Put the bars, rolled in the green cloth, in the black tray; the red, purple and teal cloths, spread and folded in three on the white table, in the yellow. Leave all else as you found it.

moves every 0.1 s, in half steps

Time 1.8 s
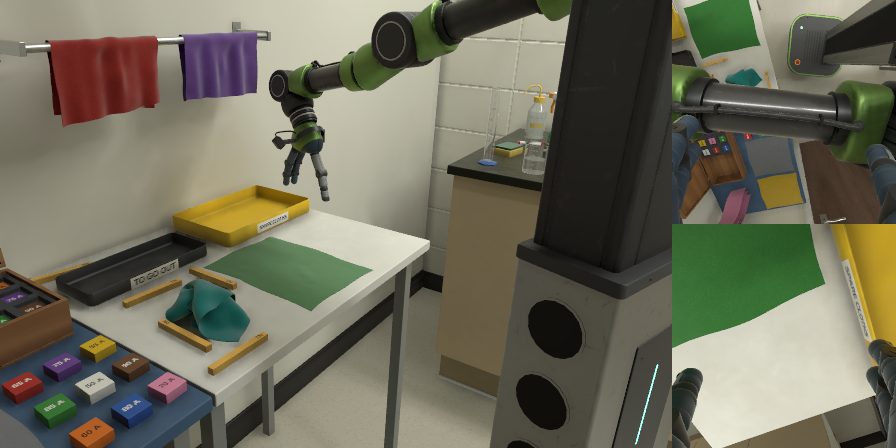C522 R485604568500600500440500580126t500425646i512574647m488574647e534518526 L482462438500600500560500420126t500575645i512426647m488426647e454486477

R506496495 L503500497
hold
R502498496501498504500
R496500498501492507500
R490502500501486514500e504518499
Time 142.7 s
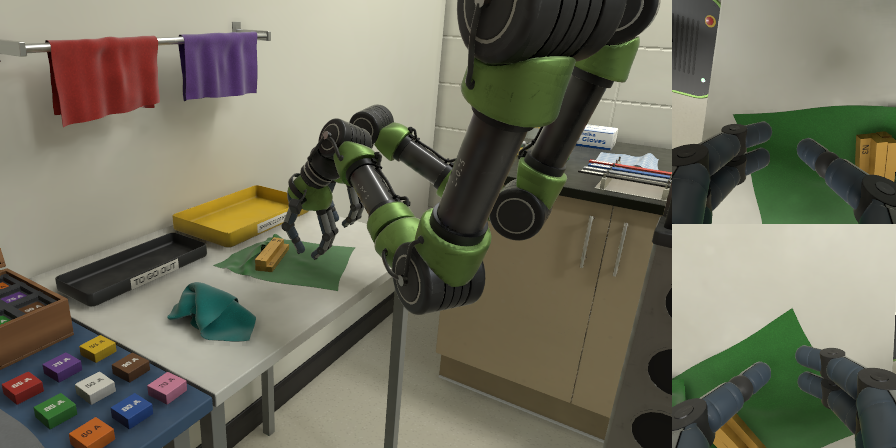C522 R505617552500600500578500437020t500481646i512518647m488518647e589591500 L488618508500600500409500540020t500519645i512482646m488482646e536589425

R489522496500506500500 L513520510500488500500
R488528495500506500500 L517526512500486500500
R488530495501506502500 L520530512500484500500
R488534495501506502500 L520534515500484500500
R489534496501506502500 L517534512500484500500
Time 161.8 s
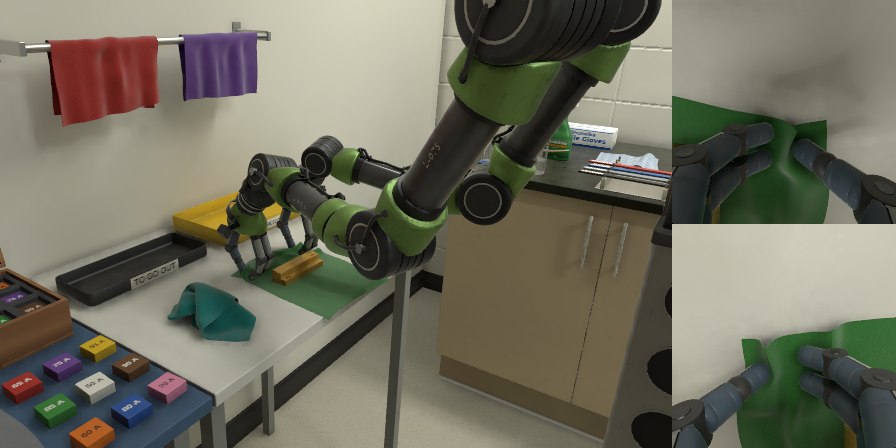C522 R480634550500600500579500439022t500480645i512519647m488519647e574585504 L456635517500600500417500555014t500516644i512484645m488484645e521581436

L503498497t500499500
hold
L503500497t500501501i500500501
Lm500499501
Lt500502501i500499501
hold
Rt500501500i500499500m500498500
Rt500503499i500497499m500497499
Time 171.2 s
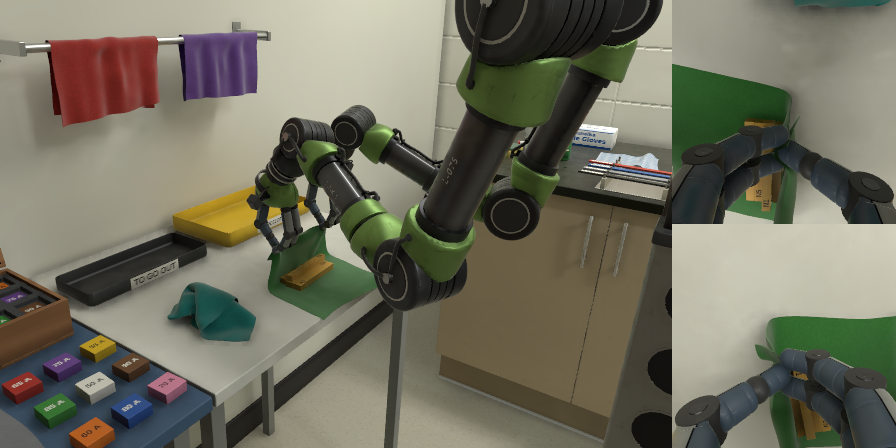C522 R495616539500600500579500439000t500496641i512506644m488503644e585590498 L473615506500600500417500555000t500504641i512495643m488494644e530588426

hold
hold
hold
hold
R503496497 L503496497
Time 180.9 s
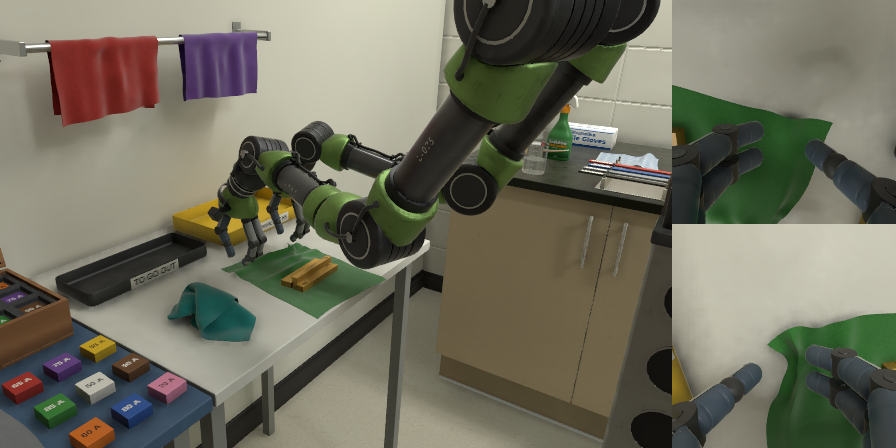C522 R475626554499600501579502439034t500474646i512525646m488524647e568582507 L452626520499600501417498555030t500524645i512477646m488477646e518579440

R539456463509502514500t500507498i500496499m500495499 L540458467509498514500t500492498i500507498m500507498
R550458451512504518500t500502500i500499500m500498500 L553458454511498517500t500499500i500501500m500501500
R557460446514504520500t500507498i500494499m500494499 L559460449514498520500t500493498i500505499m500506499
R553468451512504518500t500501501i500497501m500499501 L554468453512498518500t500501501i500499501m500499501
R542476460509502514500t500504499i500496499m500496499 L544478462510498515500t500495499i500504499m500504499
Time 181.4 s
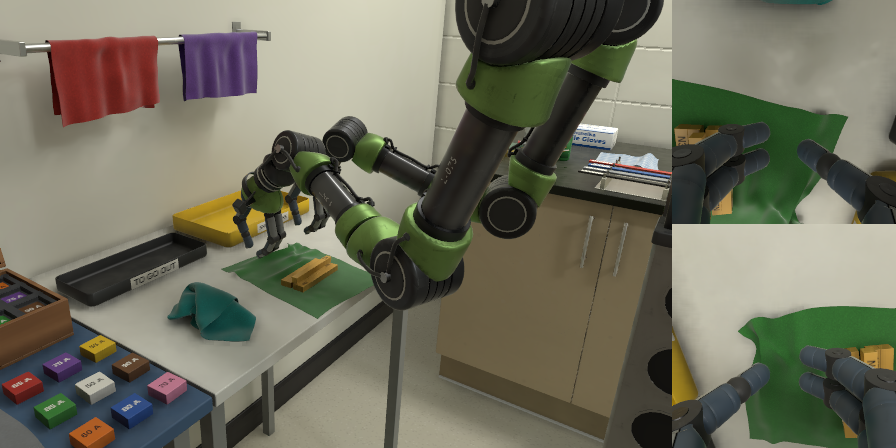C522 R485618544485598510576518438023t500480645i512521646m488519646e583590499 L463618511485598510417482553021t500520644i512480646m488481646e529588427

R525486474505502509500t500510497i500492498m500491498 L527486476t500503502i500498501m500498501
Rt500499501i500500501m500501500 L514494489503500503500t500497499i500503499m500503499
Ri500501501 Lt500503501i500499501m500498501
L502500499
Ri500502500
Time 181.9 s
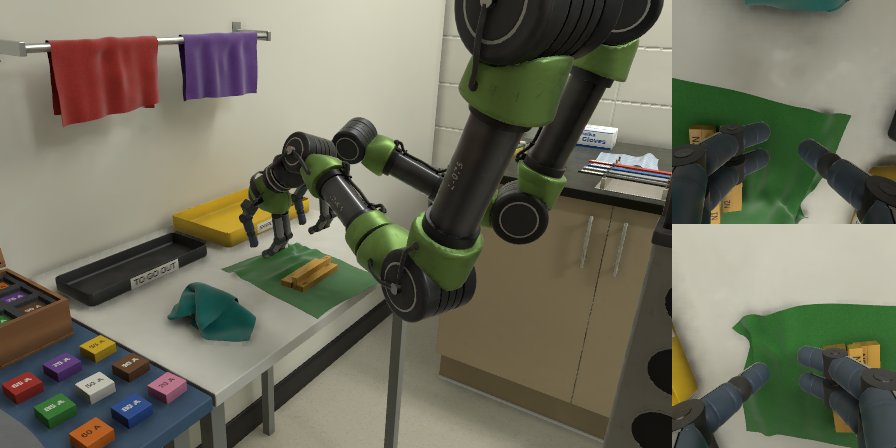C522 R487617542483598512575521437022t500480645i512519647m488519646e588591496 L465617509483598512418479553022t500521645i512480646m488481646e533590422

Ri500501500 Lt500501501
hold
R505498496t500499500i500501500m500501500 L505500496t500501500i500499500m500498500
R514500489503500503500 L514500489503500503500t500501500
R529500476505502506500t500499500 L529500476505498506500t500502500i500497500m500497500
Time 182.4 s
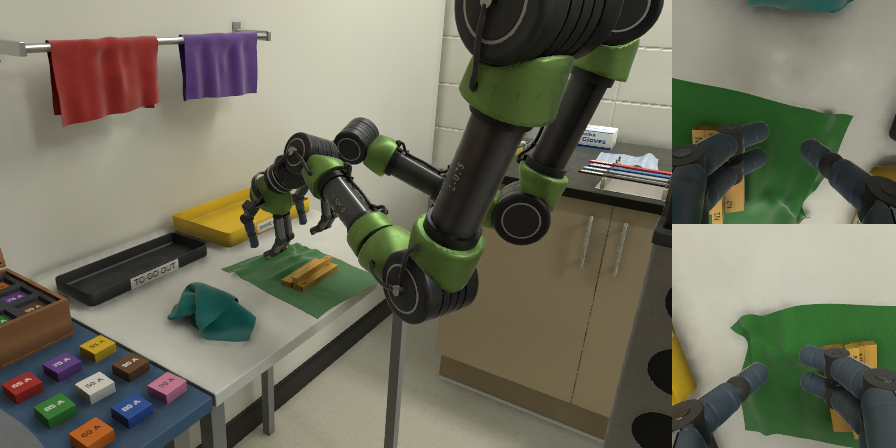C522 R488617541482598512575522438025t500479646i512520646m488520646e589592496 L466617508482598512418478552025t500522645i512480646m488479646e533590422

R555502457509504514500t500499500 L552500460508498509500i500498500m500498500
R576502441512504518500t500499500i500501500m500501500 L572502443510498512500t500503500i500497500m500498500
R591504428513504523500 L589504432511496517500t500502500
R597506423516506526500t500499500i500501500m500501500 L595506427514496520500t500503500i500497500m500498500
R596508424516504526500m500501500 L592508430514496520500i500498500m500498500
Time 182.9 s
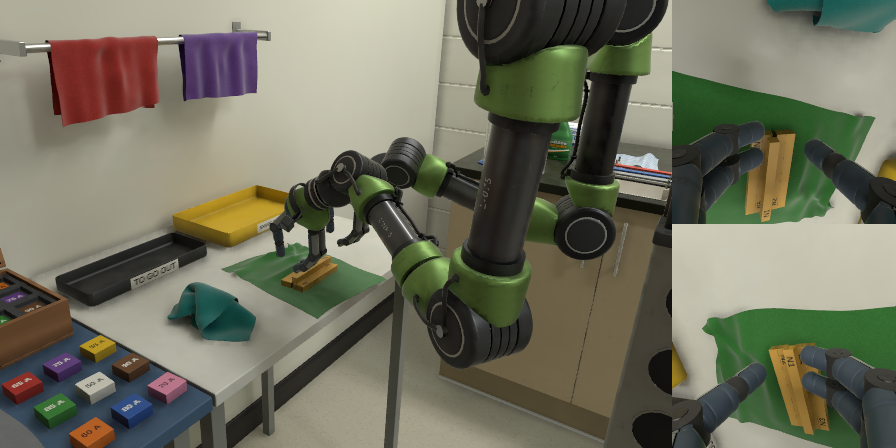C522 R505618528468592522568539438027t500477646i512521647m488521646e613595487 L482617495471594520420465548032t500525645i512476646m488477647e546594403

R590510429516504526500t500499500i500501500m500501500 L583510434515498519500t500502500i500498500m500497500
R580516440516502526500 L571516445514498517500m500498500
R572528449516502526500m500501500 L562524452511500517500t500502500i500498500m500498500
R566542454519500526500 L554534458511500517500
R561554458519500526500t500499500i500501500m500501500 L548544461510500515500t500502500i500498500m500498500
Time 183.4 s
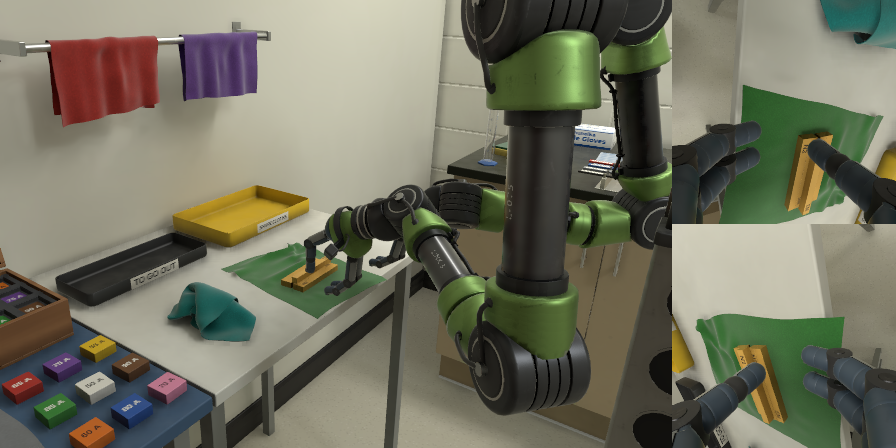C522 R522623516452581534558559443029t500477646i512522647m488522646e643589488 L497622484458586528425450543037t500528646i512474647m488474647e553593379

R552560463517498524500 L542552466511500514500
R540558470513498523500 L534554472509502511500
R523548481510498515500 L520548484506502508500i500499500m500499500
R511538491505500509500 L506542492
R500528500 L496536501
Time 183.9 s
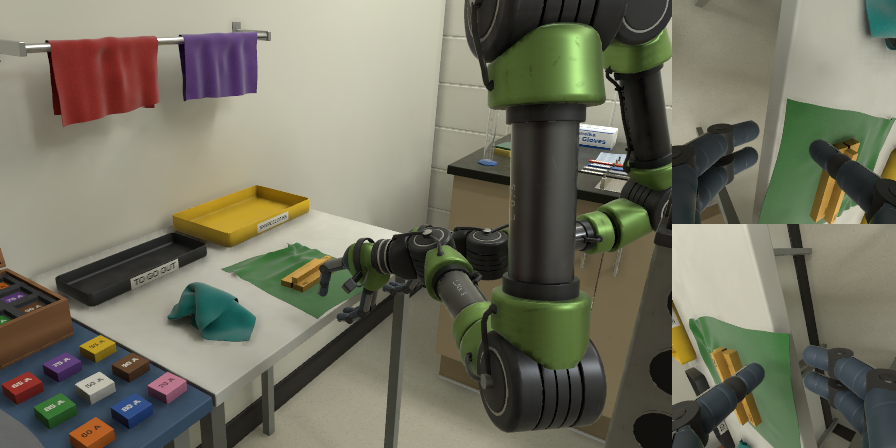C522 R528634511442571540550570449030t500476646i512523647m488523646e651585496 L502632480453582533429443541039t500529646i512472647m488472647e552590369

R495524504 L491532505
R493518504 L492524506
R494512502 L494516505
L495508504
hold
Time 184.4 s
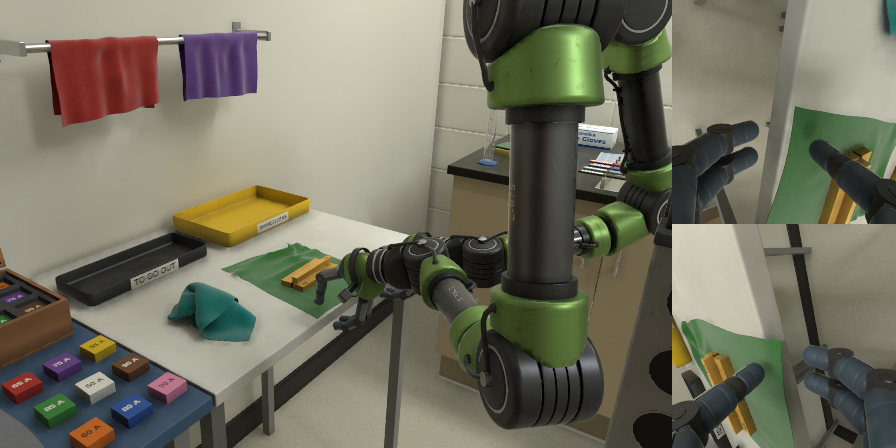C522 R527637512442571540550570449030t500476646i512523647m488523646e650586495 L500637481453582533429443541039t500529646i512472647m488472647e553591371

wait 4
R501500502
L500500500
hold
hold
Rt500501500
R497500503 L499504498
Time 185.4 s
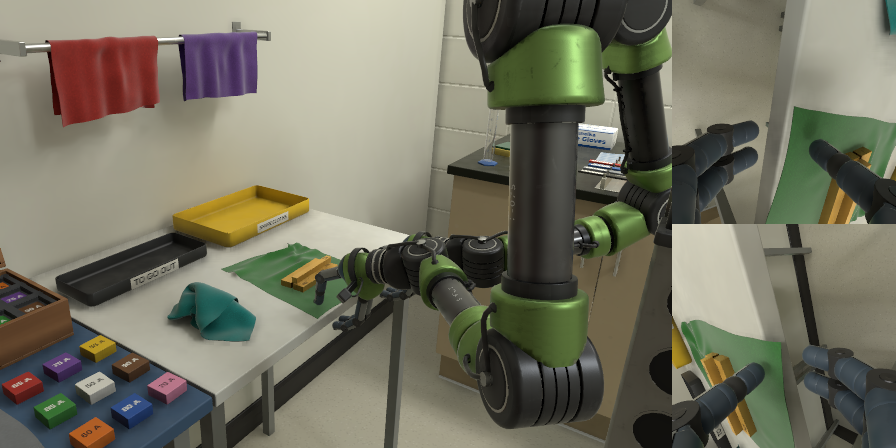C522 R527637512442571540550570449030t500476646i512523647m488523646e650586495 L500637481453582533429443541039t500529646i512472647m488472647e553591371

R493502504i500499500 L497510500
R489504506m500499500 L496514501
R488504507 L497512503
R488508507 L497508503
R492512506t500501500
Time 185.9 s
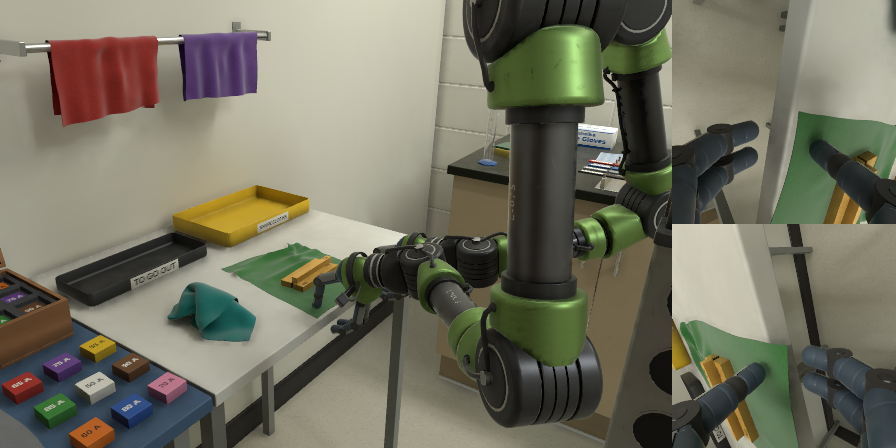C522 R525638514442571540550570449028t500477646i512522647m488522646e648587493 L499639482453582533429443541040t500529646i512472647m488472647e553591372

Ri500499500m500499500 L502502499501500502500t500496499i500503499m500503499
Rm500500501 L503500497503500503500t500496500i500503500m500504500
R502500499t500505498i500497499m500497499 L506500495502500506500t500494499i500504499m500505499
Rt500509497i500494498m500494498 L508500494504500507500t500486496i500510498m500510498
R503498497t500514495i500490497m500490497 L508500494505500509500t500498500i500501500m500501500
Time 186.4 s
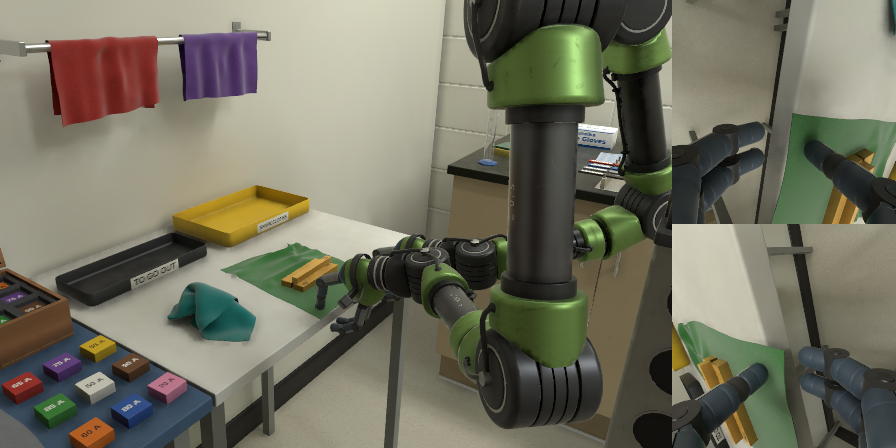C522 R524639514442571540549570449021t500480644i512518645m488518645e647587493 L500639481450579535431439540026t500522644i512479645m488479645e552591371

Rt500514495i500491497m500491497 L508500494508500509500t500492498i500506499m500505499
R506498498t500507498i500497499m500497499 L509500492508500509500t500484495i500511497m500511497
R506500498t500501501i500502501m500502501 L509500492508500509500t500480492i500515495m500515495
R506500498i500503502 L511500491505498509500t500505502i500499502m500499502
R506500498 L510502490505498509500t500504503i500496503m500496503
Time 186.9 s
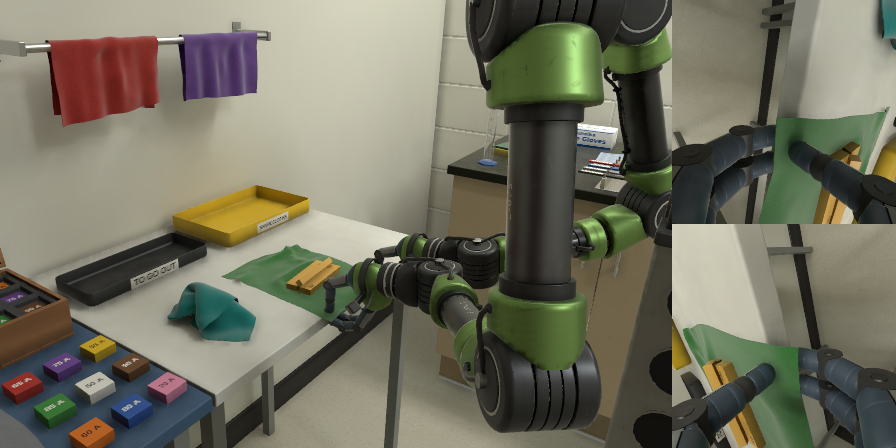C522 R525638513442571540549570449013t500484644i512515645m488515645e648587493 L502638480444574538436432536011t500515642i512487644m488487644e551590368

Rt500502500i500500501m500500501 L509502492504500507500t500503503i500496503m500496503
Rt500504499i500498500m500498500 L505498496505500506500t500496500i500501500m500501500
R502500499t500505498i500497499 Lt500494499i500503499m500503499
Rt500506498i500496499m500496499 Lt500501500i500500501m500500501
R502500499t500507498m500496499 Lt500491497i500507498m500507498
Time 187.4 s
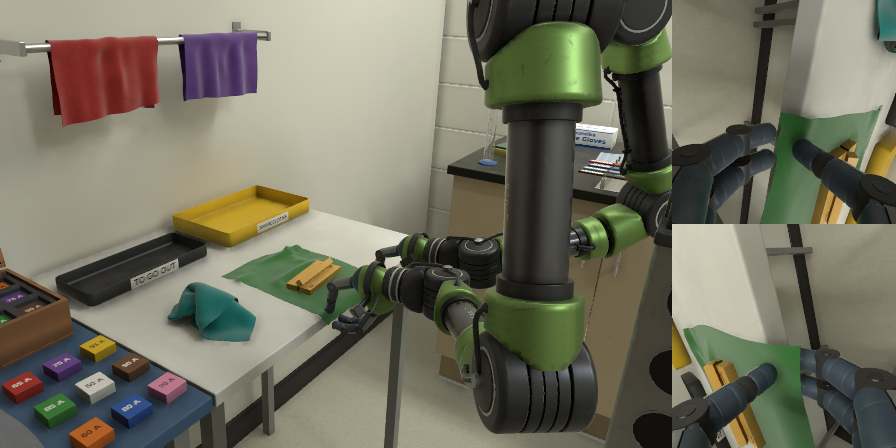C522 R526638513442571540549570449009t500486643i512512645m488513645e649587493 L502638479442571540438429534013t500516644i512485646m488486646e550590367

Ri500497499 Lt500483492i500514495m500514495
Rt500507498i500497499m500496499 Lt500482492i500514494m500514494
Rt500507498i500496499m500496499 Lt500489496i500509497m500508497
Rt500507498i500496499m500496499 Lt500491497m500507498
Rt500507497i500496499m500496499 Lt500494498i500504499m500505499
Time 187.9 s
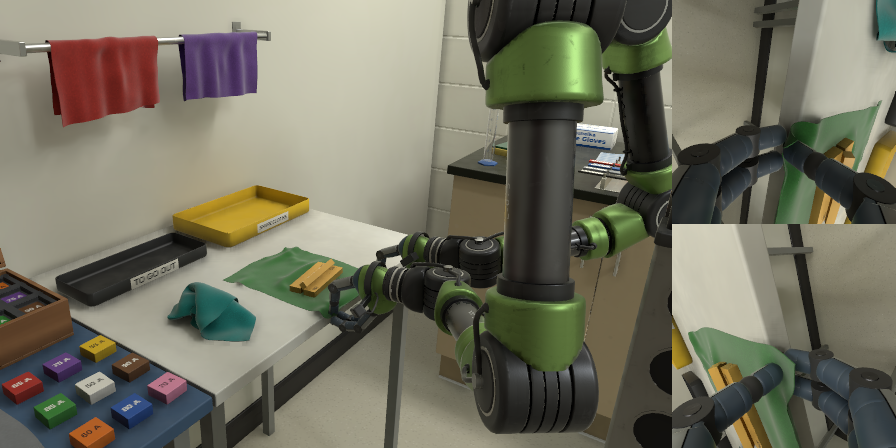C522 R526638513442570540549570449000t500491642i512507643m488508644e649587494 L503638479442570540438429534000t500508642i512493644m488493644e550590367

Rt500505498i500498500m500498499 Lt500495499i500503500m500504499
Rt500503500i500501501m500500501 Lt500496499i500502500
Rt500500501i500502501m500501501 Lt500499501i500501501m500502500
Rt500502500i500499500m500499500 Lt500496499i500503499m500504499
R498498501t500503500i500497500m500496499 L500498500t500488494i500511495m500511495
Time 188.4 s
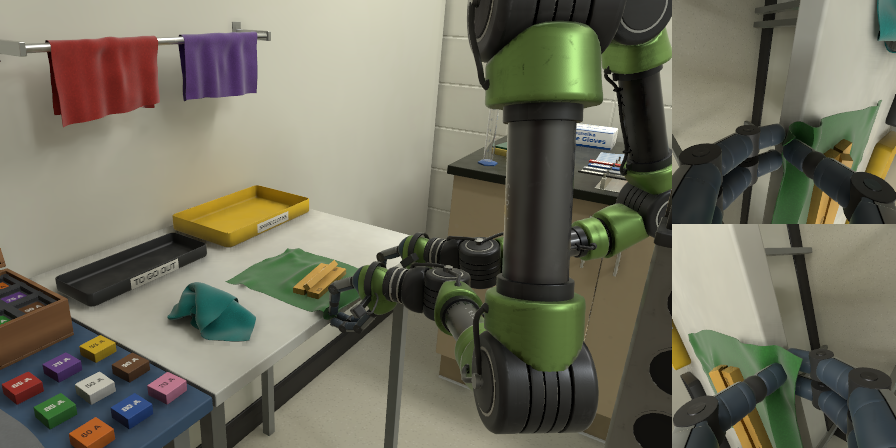C522 R526638513442571540550570449000t500494642i512508644m488509645e649587494 L503638479442571540438429534000t500508643i512492645m488492645e550590367

R498494501t500504499i500496499m500495498 L498496501t500478487i500519490m500520490
Rt500505498i500495498m500494498 Lt500477486i500519490
Rt500506498i500494498m500493498 L498496501
Rt500507497 Li500516492
Rt500507497i500493497m500492497 Lm500519491
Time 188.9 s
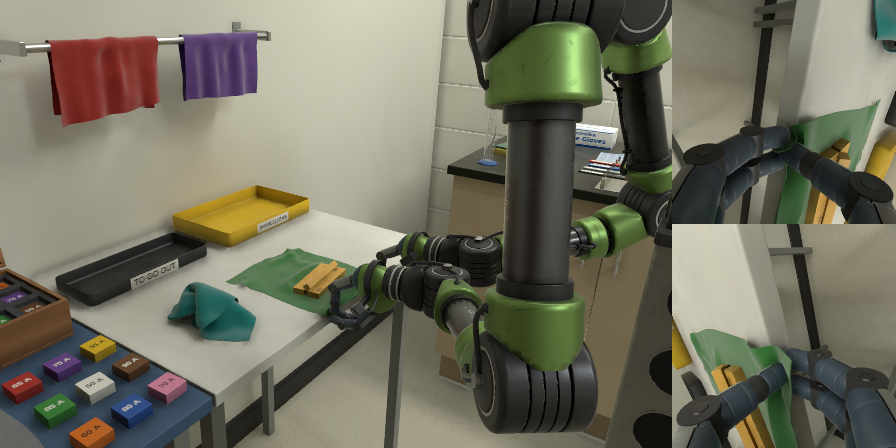C522 R526637513442571540550570449000t500495642i512507645m488508645e649587493 L502637479442571540438429534000t500505641i512496643m488494645e550590367

Rt500508496i500492497m500491496
Rt500509496i500491496m500491496 L499500498m500519490
Rt500510495i500490496m500490496 Lm500519490
hold
Rt500511494i500489495m500489495
Rt500512494m500488495
R498494501i500488495 L497494500499500498500
R498484501497500497500t500513493m500487494 L497484500497500497500
R495472504496500495500t500514493i500487495 L494474502496500495500
R494464505495500491500t500515492i500487494m500486493 L493466504494500492500
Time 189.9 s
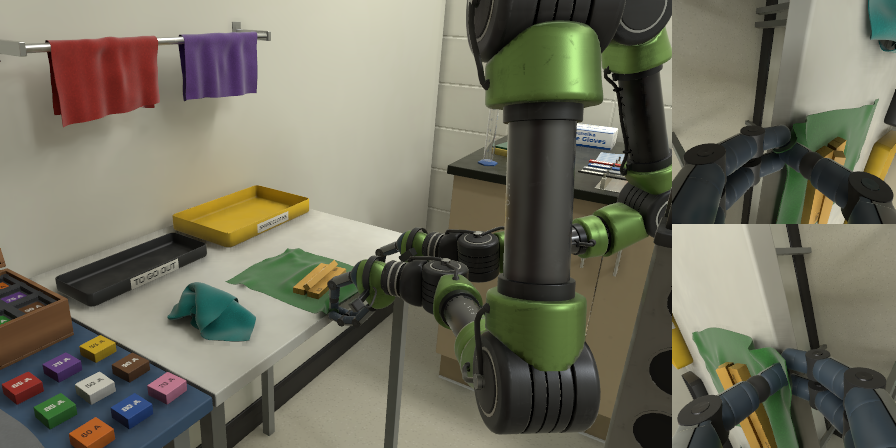C522 R525635513443572539551569448000t500496642i512506645m488507645e649587493 L502635479443572539437431535000t500504641i512496643m488495644e550590367

R488460510493500488500i500486493m500485493 L486460509493500488500i500516491m500519490
R481458515489500483500t500516491i500485493 L482458512489500483500
R477462519488500482500t500517490i500485492m500484492 L476462515488500482500
R476468517489500483500i500484492 L477468513489500483500
R482476512491500486500t500518490m500483492 L482478510491500489500
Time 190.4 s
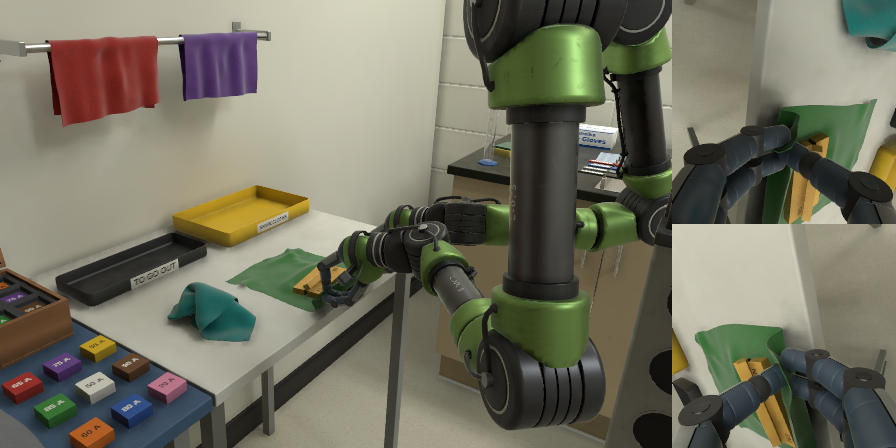C522 R521628516451581534558559443000t500497642i512506645m488507645e645588488 L498628482452581534430441540000t500504641i512496643m488495645e553591371

R491486508t500518489i500483492m500483491 L491488505495500494500
Rt500519488i500483491m500482491
Rt500520488i500482491m500482490
Rt500520487i500482490m500481490
Rt500521487i500481490
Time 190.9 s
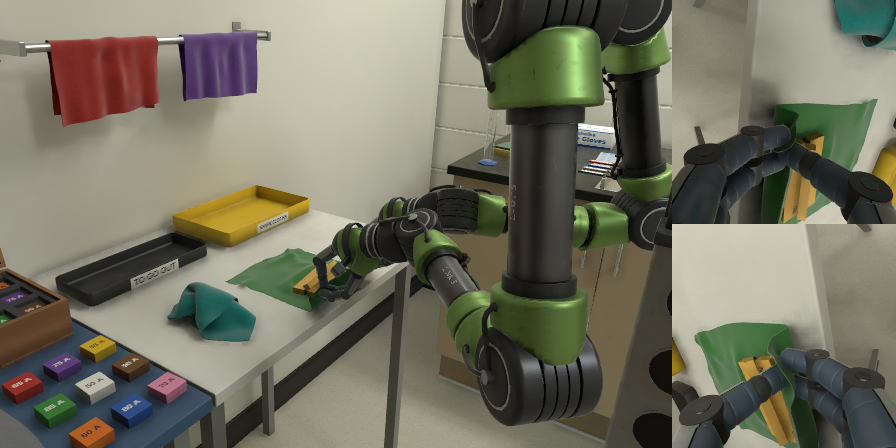C522 R520626517454583532560555442000t500497642i512506645m488506645e642589487 L497626483454583532428444541000t500504641i512496643m488495645e553591373

L499500498
hold
Rm500480490
hold
hold
Rm500480489
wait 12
R497496505497498497500 L493496501496500495500
R489490512495498491500 L487490506492502491500
R480482519492496484500 L475482513487504487500
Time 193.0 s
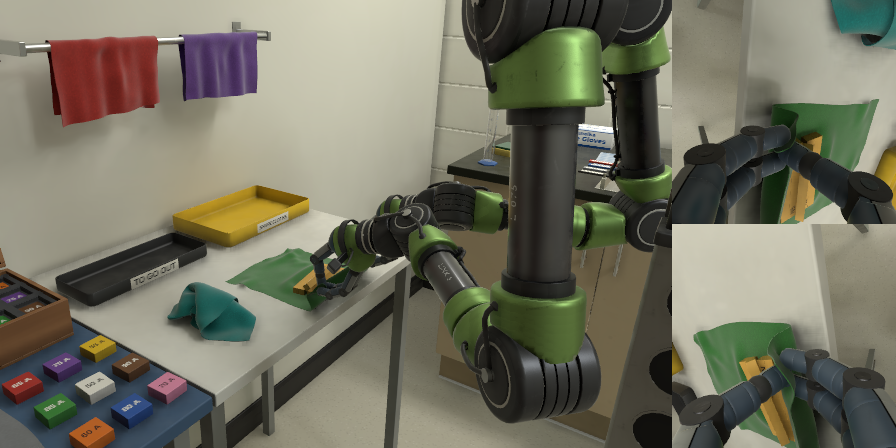C522 R519625518456585530562553441000t500497642i512506645m488506645e641590487 L496625484457585530427447543000t500504641i512496643m488495644e554592375

R471480524488496479500 L468480518483504483500
R466482525487496477500 L464482522484504480500i500517491
R465488526487496477500 L464488522484502480500
R465496526487498477500 L464496522484502480500
R465500526485498479500 L464500522485500479500t500481489
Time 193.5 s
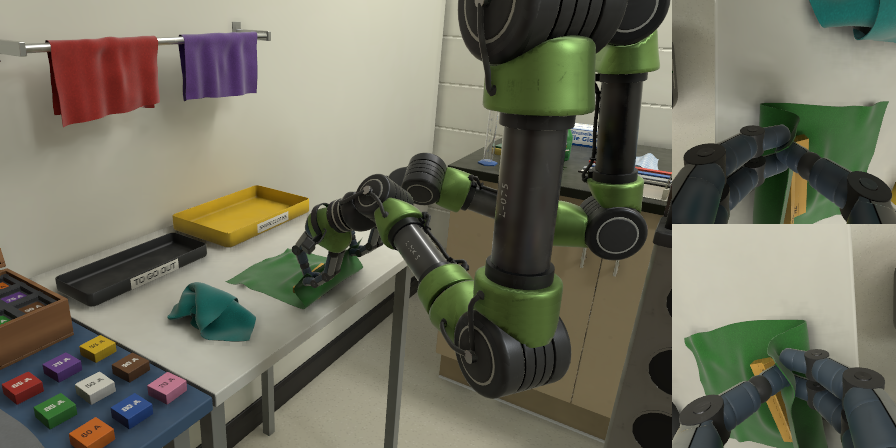C522 R511623523470593520570536439000t500497642i512505645m488506645e625593485 L488623489470593520421464550000t500503640i512496644m488498644e552594389

R466502525486500480500 L464502522486500480500
R469504525488500482500 L465504521488500482500
R471508524488500482500 L468508521486500483500
R471510524488500482500 L468510521486500483500
R471512521489500483500 L470512520487500485500
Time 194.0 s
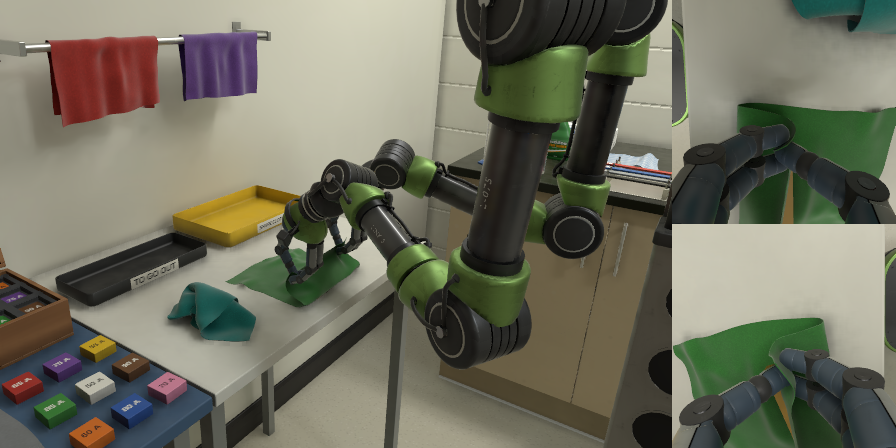C522 R504625528484598511574519436000t500497642i512505644m488506645e609595488 L481625494484598511417481553000t500502640i512495644m488498644e545594403

R475512520490500485500 L473514517490500485500
R480510516493500488500 L479512512493500488500
R486508511495500491500 L484508508494500492500
hold
hold
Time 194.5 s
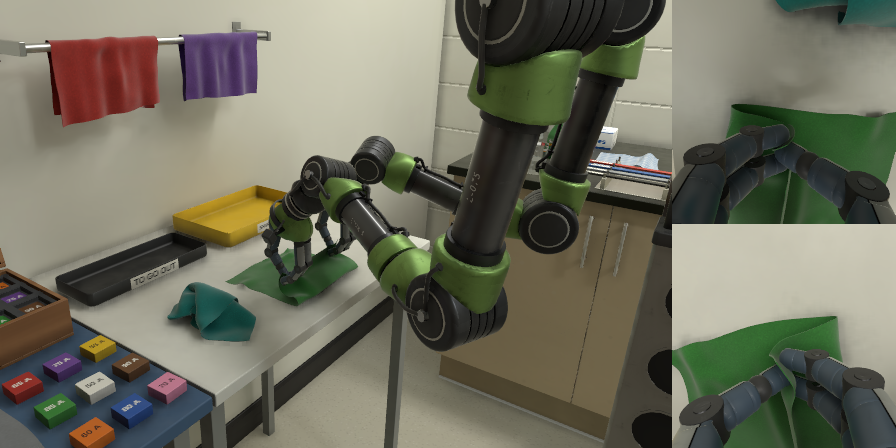C522 R500627531491599506576511436000t500497642i512505644m488506645e599594491 L478627496491599506416489554000t500502640i512495644m488498644e540593411

R501500502499502498500
hold
hold
R503500500500500500500
hold
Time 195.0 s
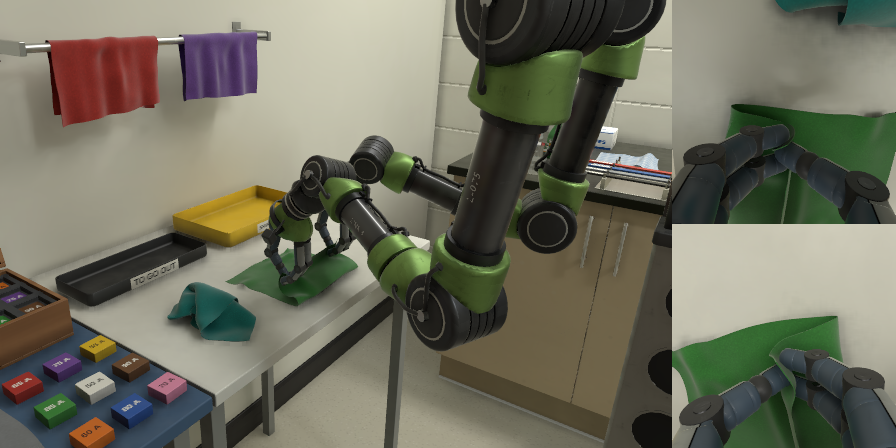C522 R500627531491599506576510435000t500497642i512505644m488506645e599594492 L478627496491599506416489554000t500502640i512495644m488498644e540593411

L500500497
R503498500t500519488i500483491m500482490 Lt500484490i500517491m500515492
R501498502t500510495i500490496m500490495 L499500498499500498500t500492497i500509496m500507497
R497500505499500498500t500495502i500503501m500502500 L496502501t500506503i500497501m500495501
R494500508t500489504i500508502m500507501 L490502503497498497500t500512505i500492502m500490502
R488500510497498497500t500485504i500511502m500510501 L488502507497498497500t500516505i500488502m500487502
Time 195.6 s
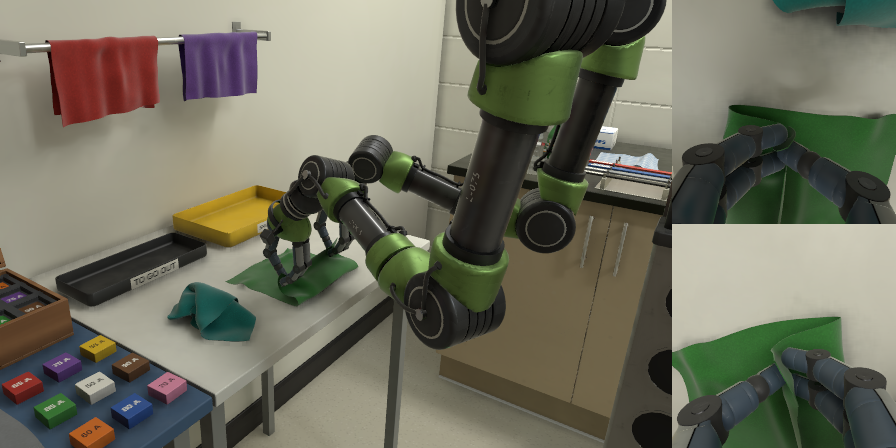C522 R500627531492600505576510435000t500493643i512508646m488508646e598594492 L477627496492600505416490554000t500506643i512492645m488494645e540593412

R485498510498498494500t500487503i500510501m500510501 L483500511496500495500t500515504i500489502m500489502
R483500511498498494500t500492501 L483500511496500495500t500508501m500492501
R482500512496498495500t500497500 L480500514496500495500t500503500i500497500m500496500
R479500515496498495500t500497499i500504500m500504500 L479500515498500494500t500502499i500497500m500496500
R471502518495498494500i500503500 L473502517496500493500
